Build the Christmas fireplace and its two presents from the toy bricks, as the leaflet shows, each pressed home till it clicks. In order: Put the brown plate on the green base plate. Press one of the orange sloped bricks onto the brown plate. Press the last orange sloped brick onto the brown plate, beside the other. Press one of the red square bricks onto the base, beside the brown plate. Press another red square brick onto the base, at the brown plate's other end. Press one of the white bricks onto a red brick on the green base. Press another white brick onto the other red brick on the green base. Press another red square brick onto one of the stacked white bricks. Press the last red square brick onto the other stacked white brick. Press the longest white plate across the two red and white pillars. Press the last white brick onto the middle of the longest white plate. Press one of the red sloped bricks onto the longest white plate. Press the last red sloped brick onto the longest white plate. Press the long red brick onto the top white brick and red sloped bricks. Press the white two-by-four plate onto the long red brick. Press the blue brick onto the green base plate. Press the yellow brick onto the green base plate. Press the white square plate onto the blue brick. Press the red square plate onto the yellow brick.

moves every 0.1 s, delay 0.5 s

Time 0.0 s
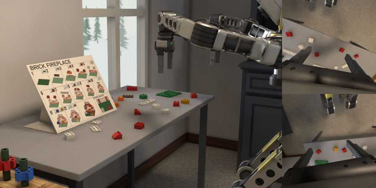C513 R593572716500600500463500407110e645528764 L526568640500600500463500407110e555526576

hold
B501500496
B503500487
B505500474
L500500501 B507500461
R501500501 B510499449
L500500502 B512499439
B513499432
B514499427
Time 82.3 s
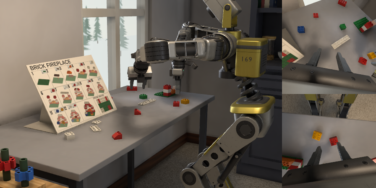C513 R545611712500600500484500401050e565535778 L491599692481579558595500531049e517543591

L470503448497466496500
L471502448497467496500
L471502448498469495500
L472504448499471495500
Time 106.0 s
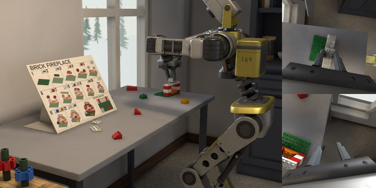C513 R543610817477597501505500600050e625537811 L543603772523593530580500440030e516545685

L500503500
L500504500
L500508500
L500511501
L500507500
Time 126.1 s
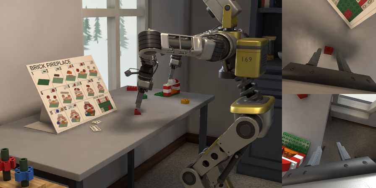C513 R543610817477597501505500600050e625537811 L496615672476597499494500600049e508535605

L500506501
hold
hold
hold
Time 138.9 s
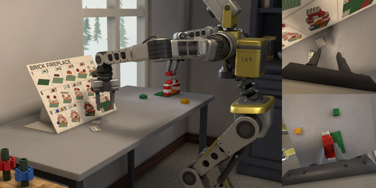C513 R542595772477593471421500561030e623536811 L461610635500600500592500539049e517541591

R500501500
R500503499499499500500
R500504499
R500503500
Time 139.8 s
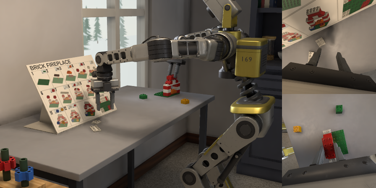C513 R543599772478593470420500560030e622537811 L461610635500600500592500539049e517541591

R501502500
hold
R501501500
hold
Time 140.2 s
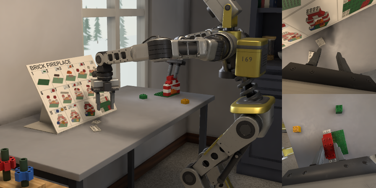C513 R542600772477592469420500560030e622537811 L462610635500600500592500539049e517541591

hold
R500501500501500499520 L503488494500498500500
R501499500 L506475487500495500500
R502487500 L511464479500491500500
R503474500502500499500 L515460472500487500500
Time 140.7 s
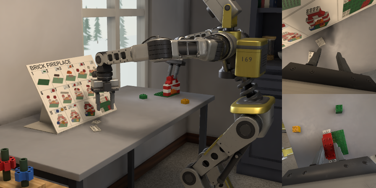C513 R542600772477592469420500560030e623538811 L461610635500600500592500539049e517541591

R508466499507500495500e497480497 L519463464500482500500
R512465498510500492500 L521469459500477499500
R511471497508500494500 L523477454500477499500
R508481498504500497500 L524484453499479499500
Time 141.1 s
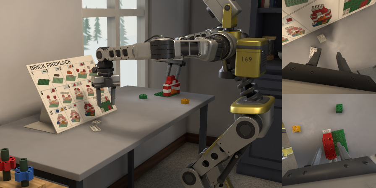C513 R543598772478593470420500560050e623537811 L464601630500600500589500546049e522540587

R504490499 L523490457499485500500
R501497500500500499500 L519492463500490500500e525517489
R500500500 L514494472500495499500e516514493
L509495482500497499500e510507496
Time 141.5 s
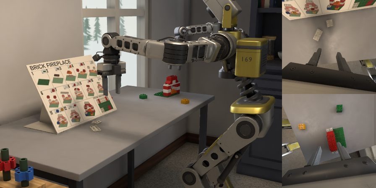C513 R547585771485597480420499560050e622529810 L473587613500600501571500570049e534543576

L505497491
hold
hold
hold
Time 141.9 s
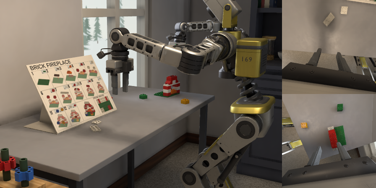C513 R548582771486597481420500561050e622528810 L481583598500600501559500581049e545550571

B498500495
B494500481
B489500462
R501500501 L500499501 B485501449
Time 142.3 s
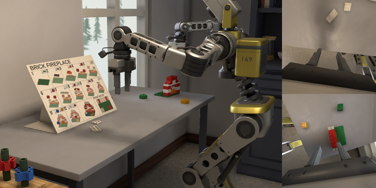C513 R548582771486597481420500561050e622528810 L483582595500600500558500582049e546550570

B484501446
B486501454
B492500470
B498500486
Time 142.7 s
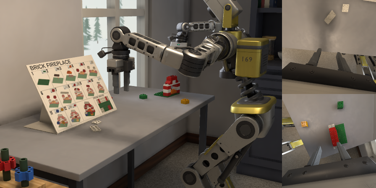C513 R555582773485597482424500565050e631528808 L480582601500600500562500578049e542550573

L499501499 B502500487
B505500473
L500500501 B508500454
B510499441
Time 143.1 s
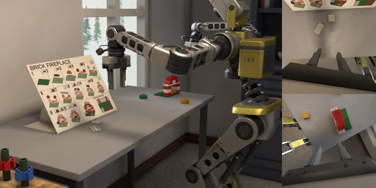C513 R573582777483597484433500574050e653528801 L476582617500600500572500569049e533550580

B511499434
R501500500 B511499433
B510500438
L500500500 B508500448
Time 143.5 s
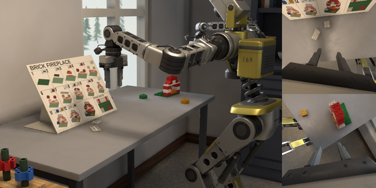C513 R579582781482597486439500579050e661528799 L470582629500600500577500564049e524550588

B506500461
L500500499 B504500478
R499500500
R498500499 L500500498
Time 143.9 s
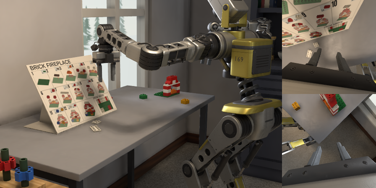C513 R596582791479597489456500590050e680528792 L460582662500600500588500548049e505550611

hold
R500500500
hold
hold
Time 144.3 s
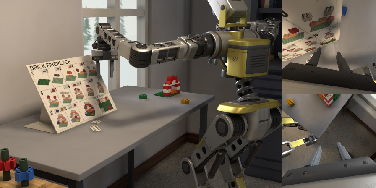C513 R604582793478597491463500593050e687528788 L457582676500600500591500541049e499550622

L499504488
L498508475
L497513462e519505478
L497515455e524500474
L497516450e526492473
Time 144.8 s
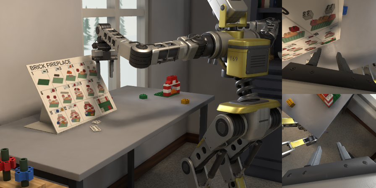C513 R603582793478597491462500593050e687528788 L458582675500600500591500541049e499550621

L496516449e526492476
L495517448e525499480
L496518449
L496521449500501500500
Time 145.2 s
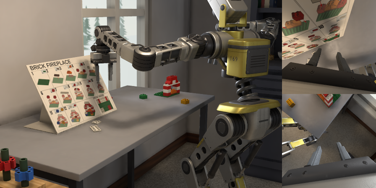C513 R603582793478597491462500593050e687528788 L457586663501600500591499541049e507552613

L496521451
L497524453e514505492
L497527457e510508495
L497529465e507507497
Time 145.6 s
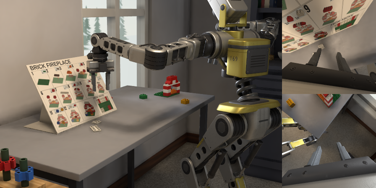C513 R603582793478597491462500593050e687528789 L455593641500600500591499541049e518551604

L498528475e503506499
L499524487
L499518495
L500509499
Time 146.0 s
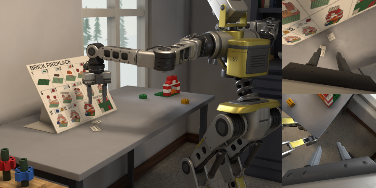C513 R603582793478597491462500593050e687528788 L454603620501600501592499540049e524553601

hold
hold
L500500500
L500502500
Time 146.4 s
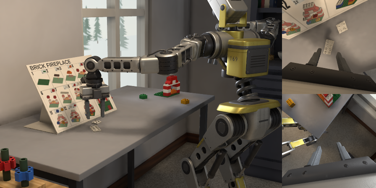C513 R603582793478597491462500593050e687528788 L454614611501600500592499540049e525555600

L500509501
L499516501499500501500
L499518501
L500516501500501500500
